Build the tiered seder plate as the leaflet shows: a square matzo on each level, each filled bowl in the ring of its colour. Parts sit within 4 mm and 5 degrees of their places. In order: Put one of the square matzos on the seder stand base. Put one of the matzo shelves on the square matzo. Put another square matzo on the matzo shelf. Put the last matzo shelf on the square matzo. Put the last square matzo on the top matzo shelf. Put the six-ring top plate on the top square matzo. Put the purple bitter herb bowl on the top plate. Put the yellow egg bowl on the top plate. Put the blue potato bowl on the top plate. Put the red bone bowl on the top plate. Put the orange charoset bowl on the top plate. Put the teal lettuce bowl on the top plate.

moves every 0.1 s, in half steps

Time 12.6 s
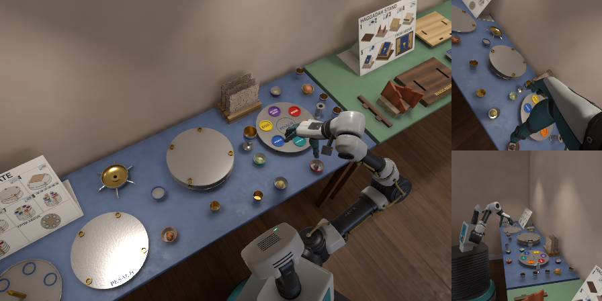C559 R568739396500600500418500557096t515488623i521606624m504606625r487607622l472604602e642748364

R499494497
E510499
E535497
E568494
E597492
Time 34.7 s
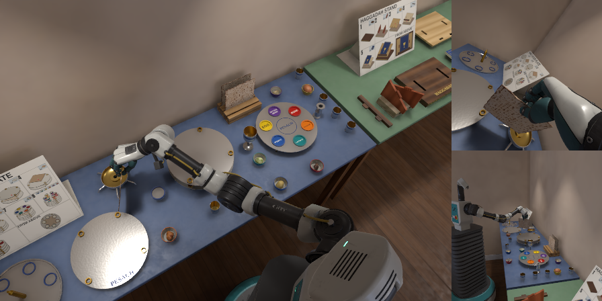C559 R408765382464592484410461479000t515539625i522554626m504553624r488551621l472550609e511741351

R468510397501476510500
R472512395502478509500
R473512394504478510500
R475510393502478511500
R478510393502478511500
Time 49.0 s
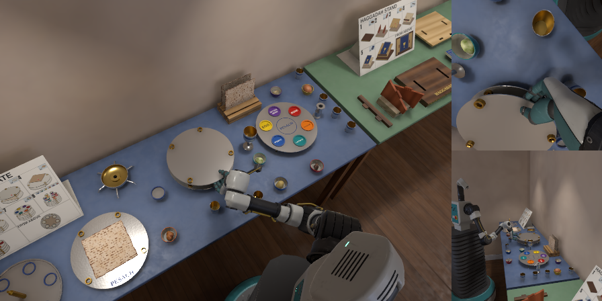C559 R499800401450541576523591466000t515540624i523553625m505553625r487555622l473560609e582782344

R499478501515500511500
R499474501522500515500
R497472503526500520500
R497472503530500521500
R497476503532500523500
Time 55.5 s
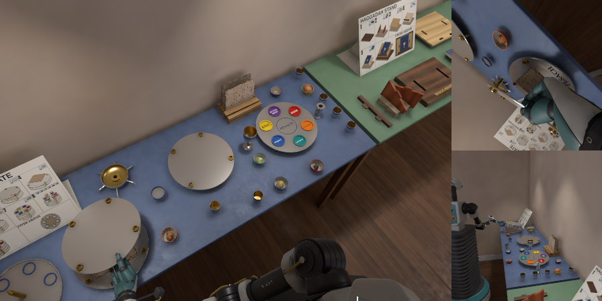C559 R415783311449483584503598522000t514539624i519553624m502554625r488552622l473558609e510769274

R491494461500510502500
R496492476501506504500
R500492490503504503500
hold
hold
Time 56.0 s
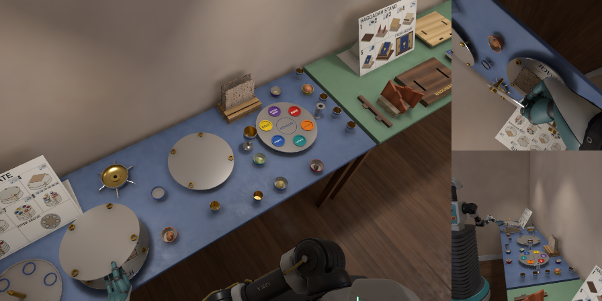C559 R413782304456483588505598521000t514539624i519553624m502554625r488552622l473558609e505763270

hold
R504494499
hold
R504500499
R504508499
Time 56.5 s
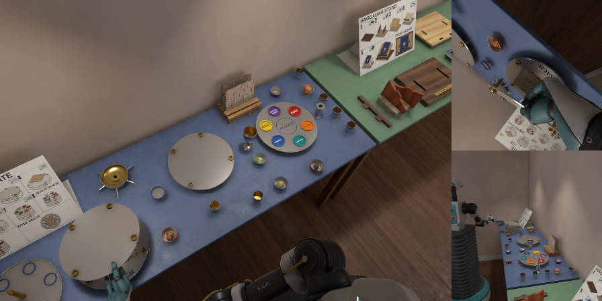C559 R413783304456483588505598521000t514539624i519553624m502554625r488552622l473558609e505763270

R504518499505502503500
R504524499505504503500
R503526497503504503500
R503524497
R504518499501502506500
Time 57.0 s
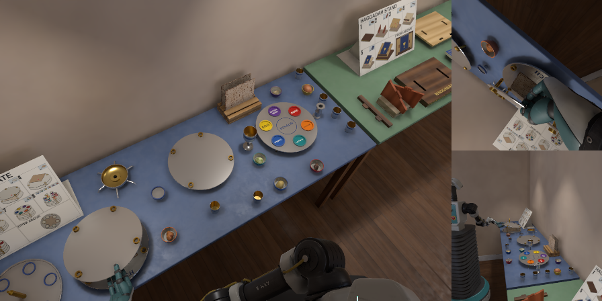C559 R413791304458483589505598521000t514539624i519553624m502554625r488552622l473558609e503761270

R506514501497502507500
R508510498489502505500t503536481i501483493
R509510496482502502500
R509508494475502498500
R507508494470502495500i503482491m503485491r500496498
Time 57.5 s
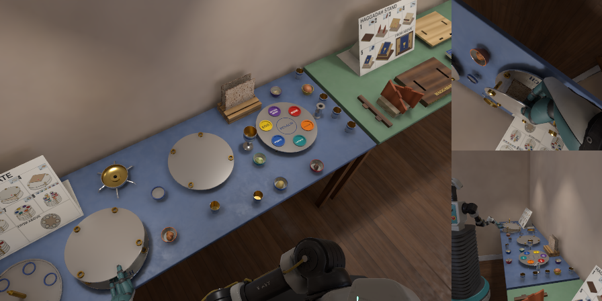C559 R414795304460498592505600505000t513540624i517553625m502553624r488552623l473558609e504763270

R506506492470500493500
R506508492469500491500
R507508494467502491500t505535481i500483492
R507508494467502491500
R507508494467502491500
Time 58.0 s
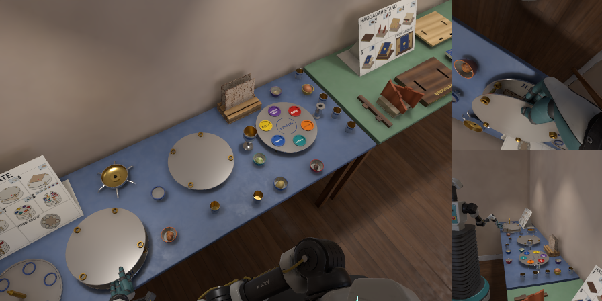C559 R415800303462527588513596477000t513540623i521553625m502553625r487553623l473558609e504763272

R507510494469500491500
R507510494476500493500
R507512494483500496500
R505510495
R505508497493502497500t504526488i498487494m502487493r501494497
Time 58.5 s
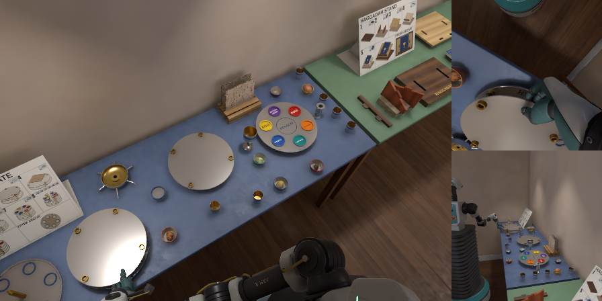C559 R415804302464542583518591462000t513541623i522554625m502553625r486554623l472560609e502762275

R505504497t501509497i499495498m501496498r500498499l500499500
Rt500499500i500501500m500501500r500501500l500501500
Rt500497500i501502500m501503500r500503500l500503500
Rt501495500i501504500m500505500r500505500l500505500
Rt502488500i500512499m500511499r501511499l501510500
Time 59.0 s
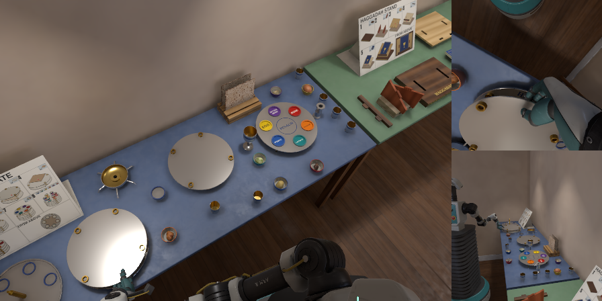C559 R416805302465543583518590461005t512537623i522557625m501557626r486557623l472563609e502762275

Ri500510500m502510500r502509499
Rt502493501i499506500m502506500r501507498l500503500
Rt501498501r501502499l500498500
Rm501500500
Rt500501500
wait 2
R504496493498500500500
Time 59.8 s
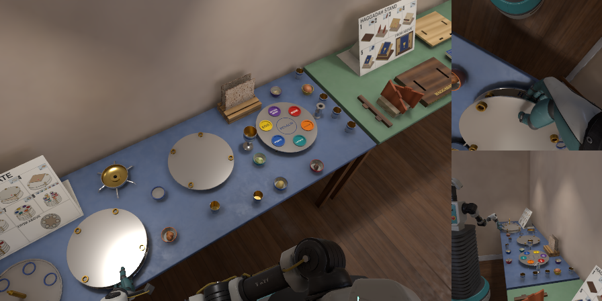C559 R416805302465544583518590460023t515528624i521566625m504566626r488567622l473568609e502762275

R506496488496498499500
R510492479491498498500
R512488473489500496500
R515478468489500496500
R513466468493500497500
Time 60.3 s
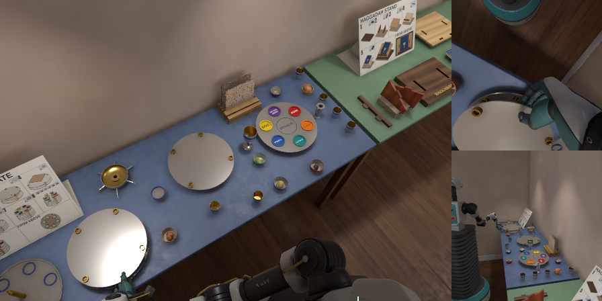C559 R418803297465550579520586454023t515528624i521566625m504566626r488567622l473568609e503763273

R509456475497504503500
R501448487497508507500t500501500i500499500m500499500r500497500l500497500
R493450504493516512500t501509498i500496499m500497499
R482454512485524516500t500503500i500497500m500497500
R474462522480532521500t501512497i500494499m500496499
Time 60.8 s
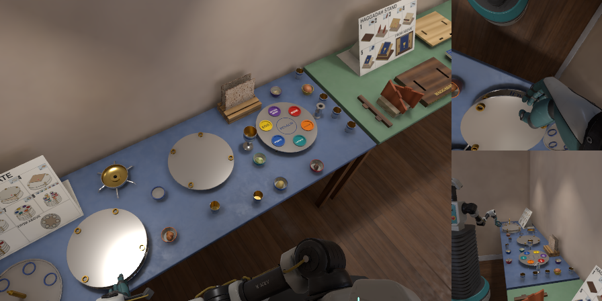C559 R417792295470553579509584447015t515533623i521563625m504564625r488564622l473566609e501761273

R467466526474536522500t500497500i500501500m500501500
R468470528472538523500t500497501i500501500m500500501
R466468529471538523500i500502501m500501501
R468468528471536523500
R468464530471536523500
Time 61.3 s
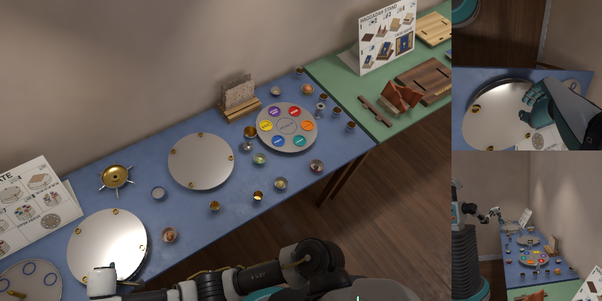C559 R408786302483567572473567431017t515531624i521563625m504563626r488564622l473566609e495756282

R468466530469538524500
R468466530469538524500
R472468529472534521500
R479474523477526516500
R485480516484518512500
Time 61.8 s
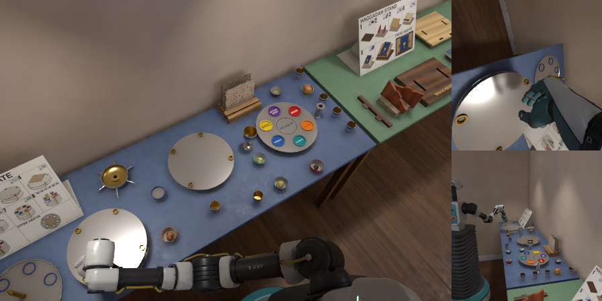C559 R401779309490581557441541430017t515531624i521563626m504563626r488564622l473566609e492752292

R492484508490512509500
R499490502495506505500
hold
hold
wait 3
R502498500
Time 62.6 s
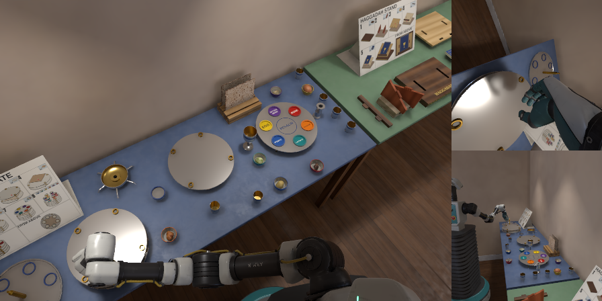C559 R399778310489584554436535432017t515531624i521563626m504563626r488564622l473566609e491752294

hold
hold
R503496497
hold
hold
B501499498
